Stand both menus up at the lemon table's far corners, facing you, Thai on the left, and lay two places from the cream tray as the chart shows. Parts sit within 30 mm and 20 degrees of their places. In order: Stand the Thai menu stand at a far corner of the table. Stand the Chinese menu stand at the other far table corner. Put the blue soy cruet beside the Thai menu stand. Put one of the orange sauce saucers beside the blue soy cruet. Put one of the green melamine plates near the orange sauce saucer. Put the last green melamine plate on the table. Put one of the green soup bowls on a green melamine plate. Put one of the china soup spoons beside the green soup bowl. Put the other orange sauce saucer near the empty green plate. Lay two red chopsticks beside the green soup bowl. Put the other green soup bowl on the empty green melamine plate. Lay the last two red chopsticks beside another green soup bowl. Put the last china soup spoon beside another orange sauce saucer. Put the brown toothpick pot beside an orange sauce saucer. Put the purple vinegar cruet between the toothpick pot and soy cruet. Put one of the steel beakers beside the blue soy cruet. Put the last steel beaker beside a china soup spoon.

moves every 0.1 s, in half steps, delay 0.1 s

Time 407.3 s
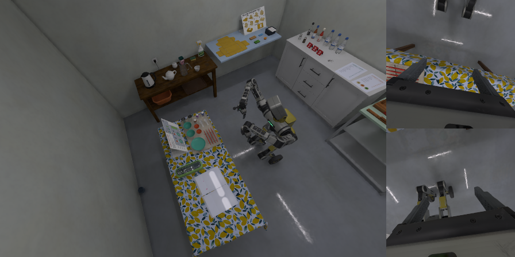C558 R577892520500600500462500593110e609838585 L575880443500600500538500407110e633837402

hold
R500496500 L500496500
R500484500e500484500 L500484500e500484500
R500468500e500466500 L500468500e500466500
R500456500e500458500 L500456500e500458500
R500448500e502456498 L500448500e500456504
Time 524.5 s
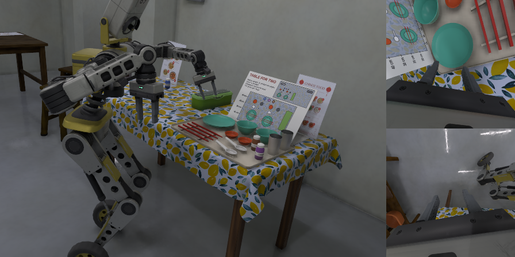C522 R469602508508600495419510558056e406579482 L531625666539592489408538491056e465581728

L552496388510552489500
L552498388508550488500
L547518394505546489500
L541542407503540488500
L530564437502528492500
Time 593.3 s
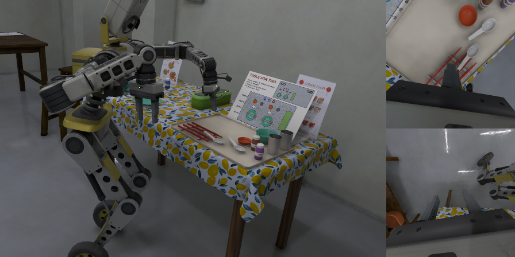C522 R469602508508600495419509558056e406578482 L534627624523597493470500405000e492572695

L515498483499514497540
L530500463497528492500
L543518445496540489500
L553534434493550488500
L555540429491554487500
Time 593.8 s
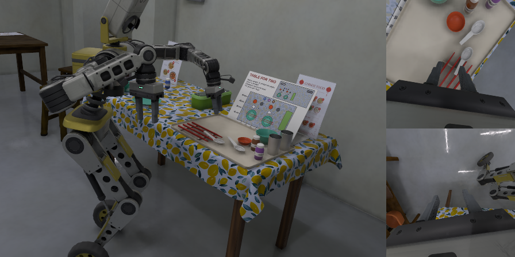C522 R469602508508600495419510558056e406578482 L540629617525596486453500412040e494574690

L553540430491554487500
L547538436490548489500
L541536446491542491500
L529536461492532494500
L520534472494520495500
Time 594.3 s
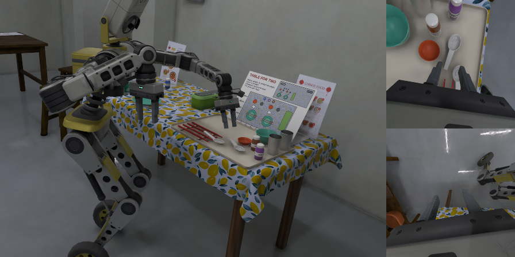C522 R469602508508600495419510558056e406578482 L554640598522591465416500446040e497585673

L511520485496510498500
hold
hold
hold
L504522502501500498491
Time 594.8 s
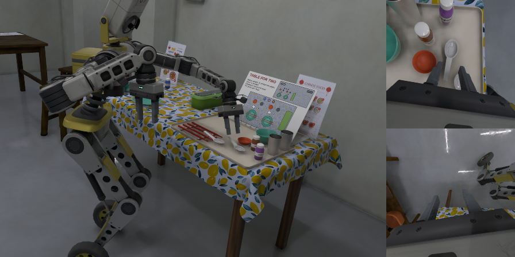C522 R469602508508600495419510558056e406578482 L556644596521590461412500452040e497587670

L506544501501502498500
L505552498500504500500
L506546496
L505538494
L505528494
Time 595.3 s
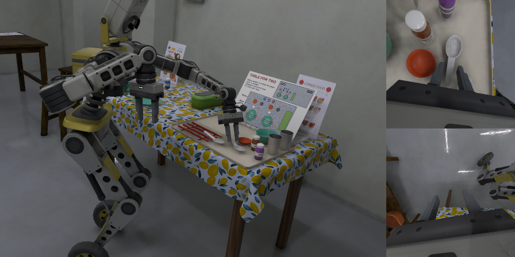C522 R469602508508600495419509558056e406578482 L558655595521590461411500454031e496594666

L503514495
hold
hold
hold
L502500501500500500469
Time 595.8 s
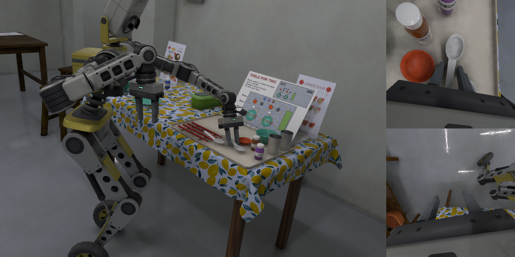C522 R469602508508600495419509558056e406578482 L558658594521590461411500453031e495594664

hold
hold
hold
L500486500
L501460498
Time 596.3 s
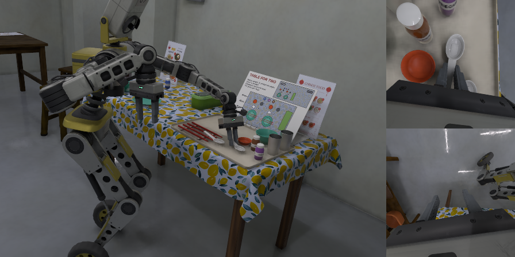C522 R469602508508600495419509558056e406578482 L558658594520590461411500454016e495594664

L500428500
L499402502
L495396520500492500500
L486404549500480500500
L477430582499468502500
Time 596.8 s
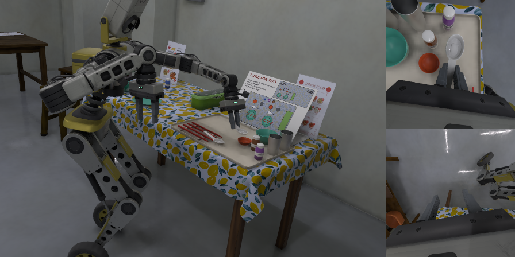C522 R469602508508600495419509558056e406578482 L557635597523590463414501449016e497584670

L471464605499458502500
L467488617499452502500
L463500622499450502500
L465504623500450500500
L465504623502450501500e448488588
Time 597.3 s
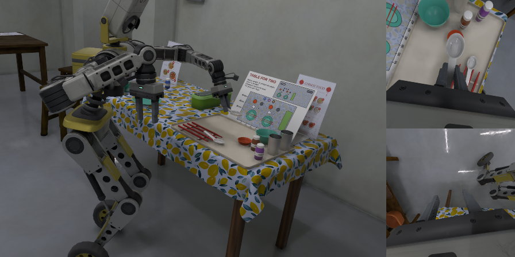C522 R469602508508600495419509558056e406578482 L549627628536589474442500418015e490577699

L464504624501450503500
L462504624499450502500
L462504624500450500500
L461502625502450501500
L461504625501450503500
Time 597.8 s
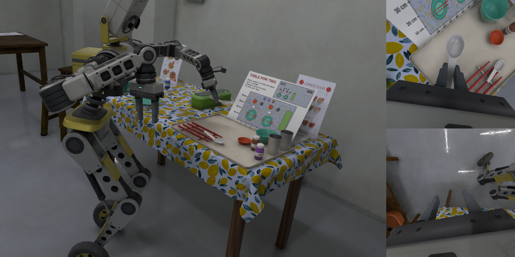C522 R469602508508600495419509558056e406578482 L538627662544589493486500401015e474576722

L462504624501450503500
L462504624500450500500
L460502623500450500500
L456502623501450503500
L449502618502450501500
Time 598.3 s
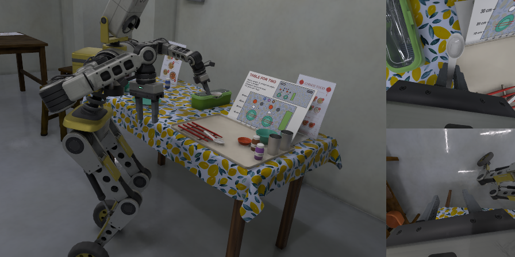C522 R469602508508600495419509558056e406578482 L527628696542590514534499406015e453576735

L440500613500450500500
L430500607500450500500
L420502600502452501500
L412502594502454501500e413498508
Re502504501 L406500588499454502500e409504502
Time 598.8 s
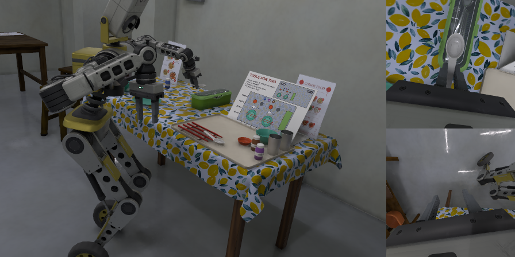C522 R469602508508600495419509558056e406578482 L508628726531590532573500432015e430575741

L406500584499454502500e409502497
L406500584500456500500e414498491
L406502584500456500500e416498485
L404502583500454500500e425500481
L404500583501454503500e434500480
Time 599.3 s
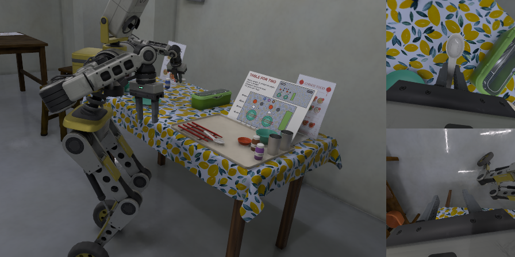C522 R469602508508600495419509558056e406578482 L482629750514590541595499469015e405575739

L404500583501456503500e440500477
L406500584500456500500e447500477
L404500583500454500500e455500479
L405500581502454501500e465500481
L405502581502456501500e472500485
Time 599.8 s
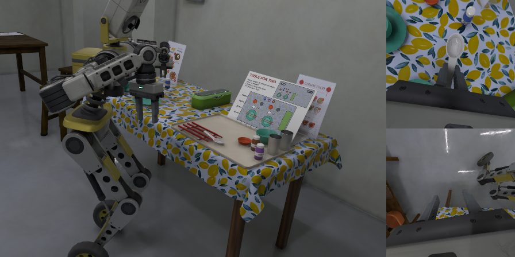C522 R469602508508600495419509558056e406578482 L452629775493590543598500517015e387575732

L405500581500456500500e481500489
L405502579500456500500e489498495
L405504579502454501500e499500497
L410522575502458501500e507510503
L423550566502464501500
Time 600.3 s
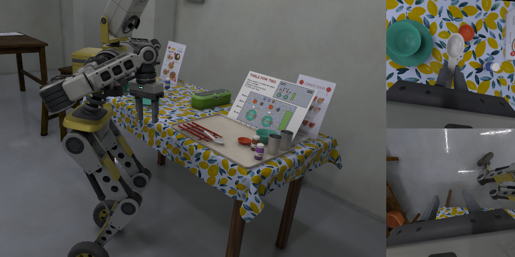C522 R469602508508600495419509558056e406578482 L428630795477590536584500554015e384575730

L445574547502474501500
L476588524502488501500
L495588506502496501500e520528509
L502576501500500500500e515528505
L503558499
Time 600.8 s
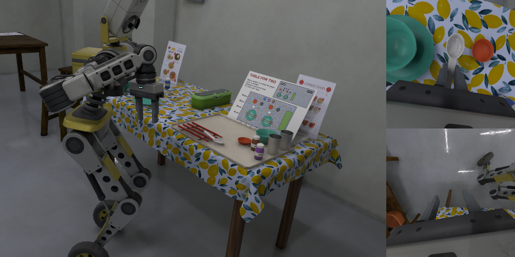C522 R469602508508600495419510558056e406578482 L418653804471590532574500567015e390582733

L503542499
L503526499
hold
hold
L500504500
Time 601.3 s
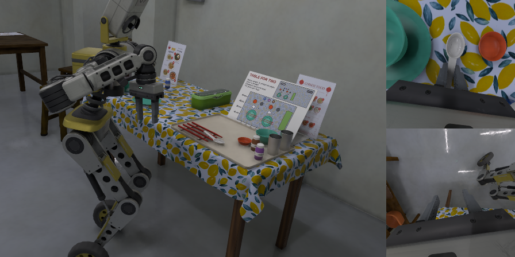C522 R469602508508600495419509558056e406578482 L418659804471590533574500567015e392584734

hold
hold
L500500500500500500500
hold
hold
hold
L500502500500500500517
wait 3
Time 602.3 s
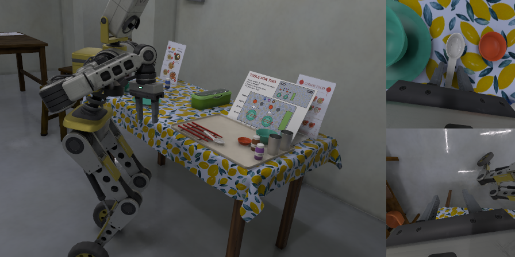C522 R469602508508600495419509558056e406578482 L418659804471590533574500567032e391584734

L503488499
L508460493498500499500
L510428487
L510400489500502500500e475474488
L520396481501506498500
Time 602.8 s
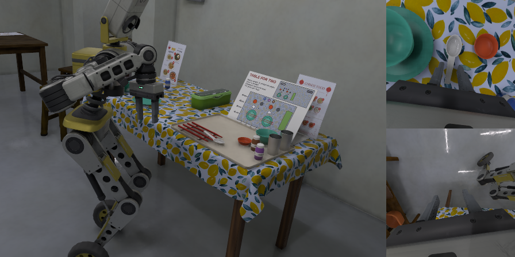C522 R469602508508600495419510558056e406578482 L420650802471590532574500567032e389580733

L547418456500510496500
L572446432499516493500
L586472419497518492500e495500497
L591490414498520490500e505506503
L593498413498522490500e510506507
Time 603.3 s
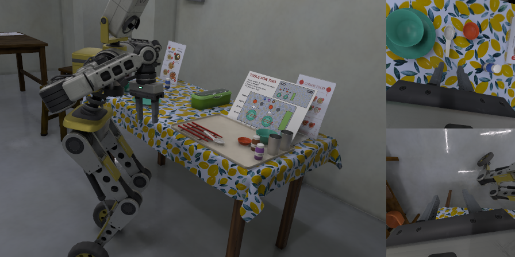C522 R469602508508600495419509558056e406578482 L437631786481592535583495556032e385576731

Re497496501 L592502411498520490500e519508511
L593502409495520491500e532510517
L592500411495522491500e537502520
L592500411495522491500e547504522
L592498411496520489500e553506523
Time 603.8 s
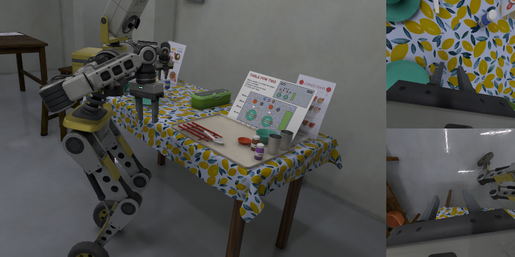C522 R469602508508600495419509558056e406578482 L460631764495593536591490540032e391577734

L591500410496520489500
L591500410495522491500
L590500412494522493500
L590498412495520491500
L591498410493520490500
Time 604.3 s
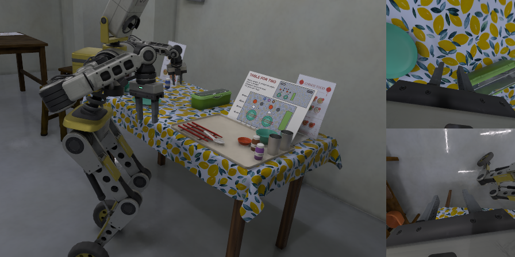C522 R469602508508600495419509558056e406578482 L488630736511594531596482520032e415576741

L587498408493522490500
L584498405493522492500
L580498400493522492500
L574498398493522490500
Re501500498 L570498393493522490500e591490476
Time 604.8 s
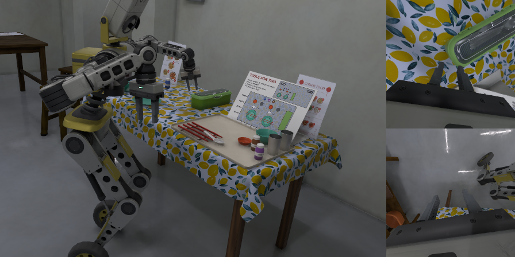C522 R469602508508600495419510558056e406578482 L509630712523595523597476503032e437575740

L564498391493522492500
L562496390493522492500
L559500388492522494500
L560498387492522494500
L560498387490522493500e577492443
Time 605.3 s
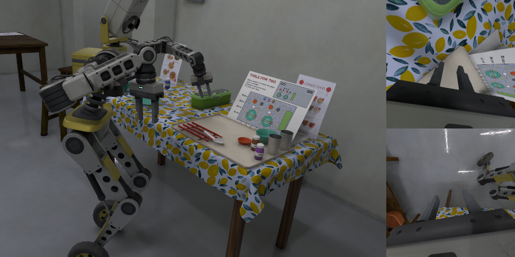C522 R469602508508600495419509558056e406578482 L527629682533594511594469485032e462573731

L559498388490522493500
L559496388492522494500
L559496388492522494500
L559498388490522493500
L560496387490522493500
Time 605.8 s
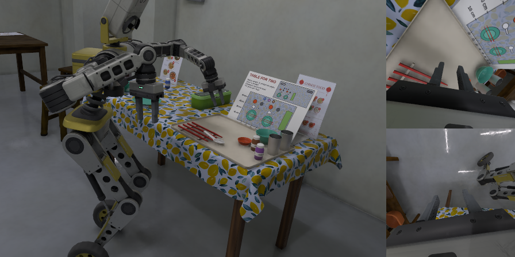C522 R469602508508600495419510558056e406578482 L545629647539592494586461467032e485573708

L559498388491524496500
L558502390491522496500e541508413
L556514394489520495500e532516413
L548530407491518496500e522526420
Re500502500 L534552436495514496500
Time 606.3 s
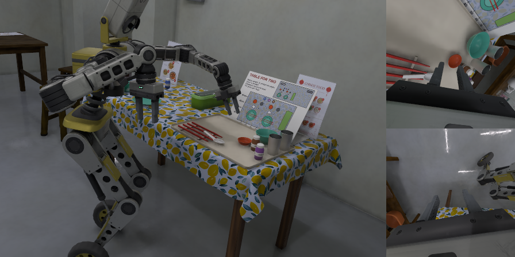C522 R469602508508600495419510558056e406578482 L559630619539590479577455455032e495576688

L521566465497508496500
L510564487
L504546500
L501524503
L501506503
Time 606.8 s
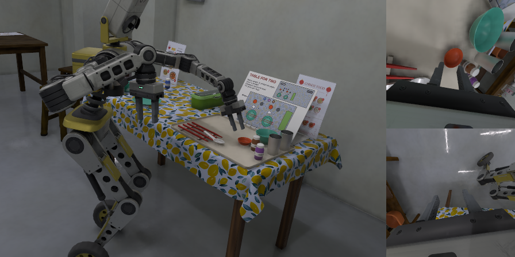C522 R469602508508600495419510558056e406578482 L564645609539588474574453451032e496586677

hold
hold
hold
L499518502500500500494
L500536504
L504542502
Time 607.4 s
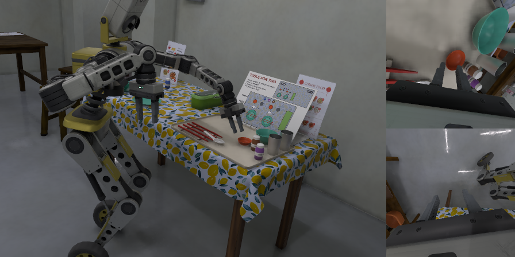C522 R469602508508600495419509558056e406578482 L564649609539588474573453451026e496588677

L504538500
L506530496
L507520494
L504510497
hold
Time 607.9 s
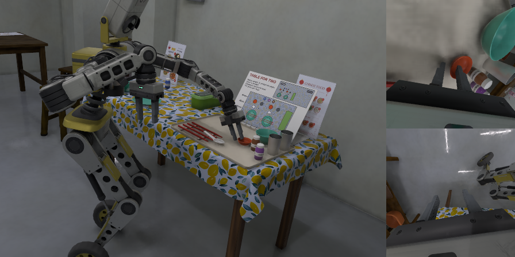C522 R469602508508600495419509558056e406578482 L566656609539588474573453451026e496592674

L500500500
hold
L501500498500500500474
hold
L500500500
hold
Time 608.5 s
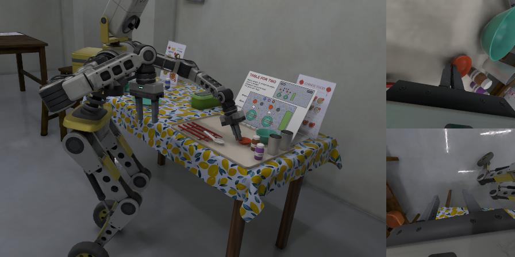C522 R469602508508600495419509558056e406578482 L566656609539588474573453451004e496592674

L499498502
L500476500
L501446498
L500416500e510450511
L497398505
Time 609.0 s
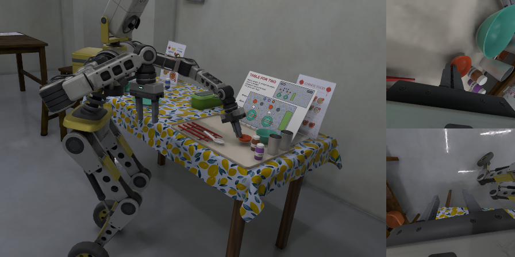C522 R469602508508600495419509558056e406578482 L566651609539588474573453451003e496589675

L482400529
L466414559
L453446586
L443476599
L438494604
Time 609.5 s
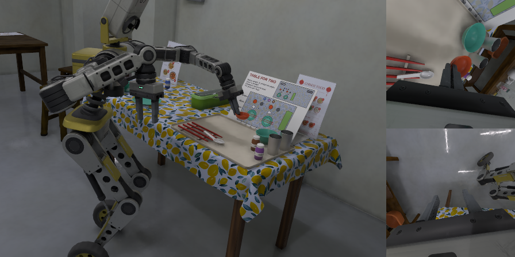C522 R469602508508600495419509558056e406578482 L559627621540588474573452451003e493576692

L439498606
L438502608
L438504608
L439504606e413498583
L438504605e405494575
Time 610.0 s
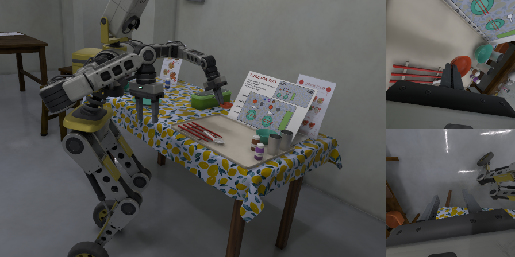C522 R469602508508600495419509558056e406578482 L542626650540588474573452451003e475576720

L437502607
L438502608
L439502606
L439502606
L439502606
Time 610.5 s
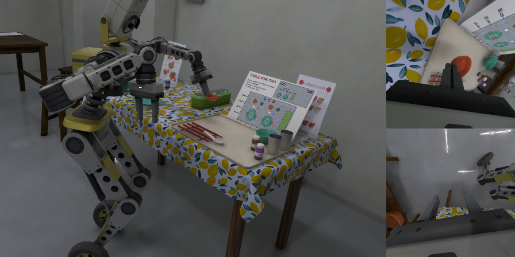C522 R469602508508600495419509558056e406578482 L525626679540588474573453451003e446575738

L439502606
L438502605
L439502606e403500499
L440500604e415504493
L440500604e424504489
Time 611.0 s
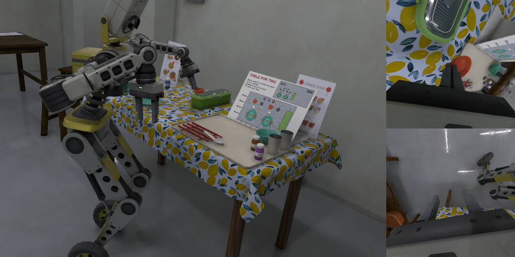C522 R469602508508600495419509558056e406578482 L508627709540588474573453451003e416574741

L439502606e436504486
L439502606e443504485
L439500606e456504486
L439502606e466504488
L440502604e479504493
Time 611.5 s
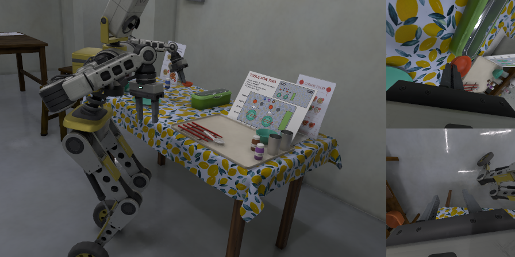C522 R469602508508600495419509558056e406578482 L491627738539588473573452451003e399575737

L440502604e487510494
L439504606
L441514603
L446538592
L456564576
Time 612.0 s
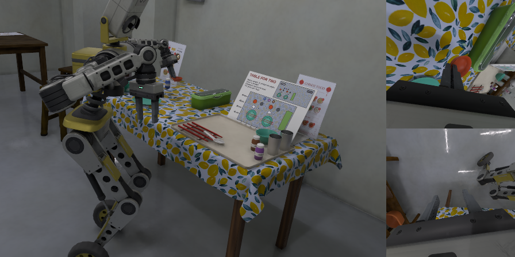C522 R469602508508600495419509558056e406578482 L474628768539588473573452452003e396577736

L474584547e525522507
L491590520e523526507
L500582504e522520506
L500568500e518516504
L500550500
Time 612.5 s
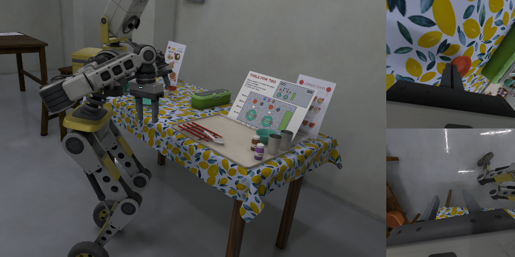C522 R469602508508600495419509558056e406578482 L467651779539588473573453451003e404583738

L500534500
L500518500
hold
hold
L500500500499500502515
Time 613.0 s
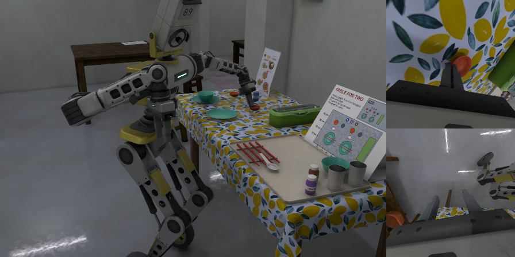C522 R476620525505600492451509587056e408595529 L591675771525588460546453425003e518602761

hold
L500502498
hold
L498494502
L494466510
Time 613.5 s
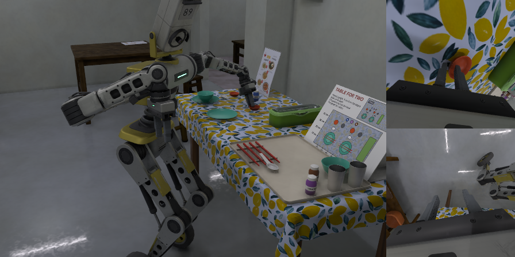C522 R476620525505600492452509587056e408595529 L591675771524588460546453425018e518602761

L492440506500504500500
L488440466504516502500
L488454418506528506500e474482506
L488474390506536508500e486490502
L488490378506540510500e506490500
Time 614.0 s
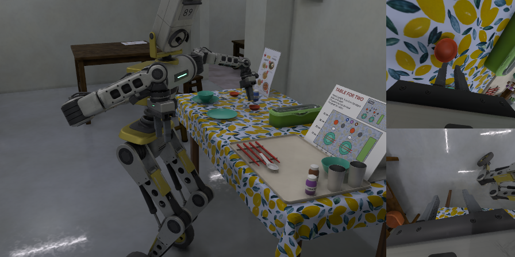C522 R476620525505600492451509587056e409596529 L588662760515590460535457417018e512597762

L488498376508542510500e520488498
L488500376508542508500e532492496
L488498378508542506500e538492494
L488498380510542506500e550492490
L488498380510540506500e564496484
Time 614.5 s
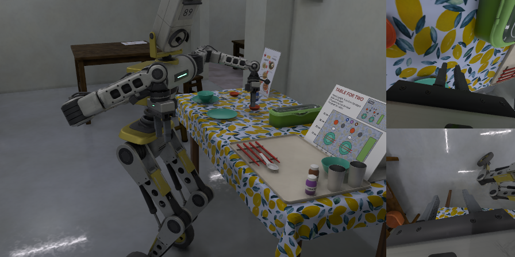C522 R476619525505600492451509587056e409596529 L584661723491594468498467405018e521594761

L490498378510540504500
L490498380510542504500
L490498382510542504500
L492498382510540502500
L492498380510540500500
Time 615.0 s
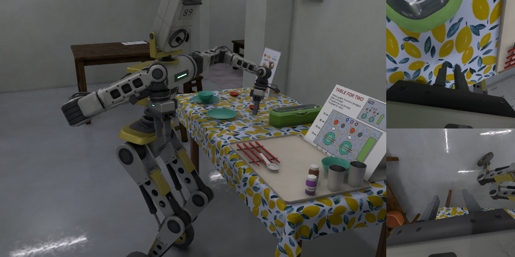C522 R476619525505600492451510587056e409596529 L581661693479596482466476409018e540594753

L494498380512540498500e600496418
L494498382512540498500e596492402
L494496382510542498500e588492390
L494498380510542498500
L494498380510540496500
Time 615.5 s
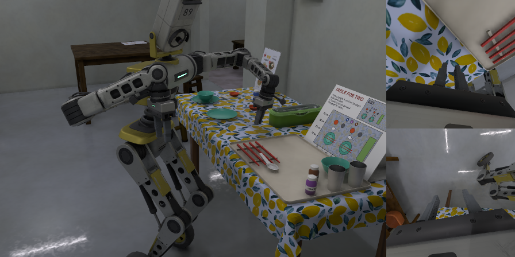C522 R476620525505600492451509587056e408595529 L579660659477597502432486428018e566593728

L494498380510540494500
L496496382508540494500
L496498386508540494500
L496500398508536494500
L498504412506530494500
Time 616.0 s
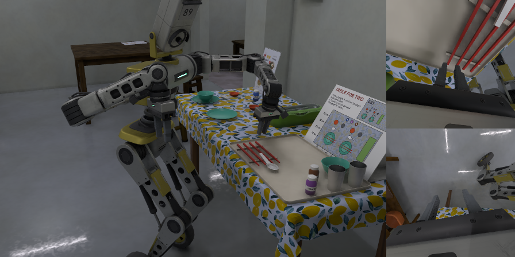C522 R476620525505600492451510587056e409596529 L578660627486597519409495458018e578593691

L500510434504522496500
L498516456502516496500
L500512478
L500504492
hold
